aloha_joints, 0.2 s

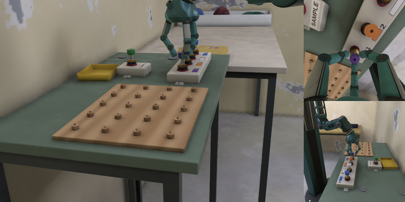R joints 20 -1 108 23 -74 145, 421 -78 84, 0 0 -100, -97 -26 0, 31, tips 0 -24 152, 20 12 152, -21 12 152. Torso joints 828. Base. Camera -71 785 292, 54 -77 -34, -82 -57 -4
[0.343, -0.016, 1.886, 0.395, -1.290, 2.539, 0.21, 0.000, -0.024, 0.152, 0.020, 0.012, 0.152, -0.021, 0.012, 0.152, 0.828, 0.000, 0.000, 0.000]

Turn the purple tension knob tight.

[0.299, 0.031, 1.835, 0.371, -1.272, 2.578, 0.23, 0.000, -0.025, 0.153, 0.022, 0.012, 0.153, -0.022, 0.013, 0.152, 0.828, 0.000, 0.000, 0.000]
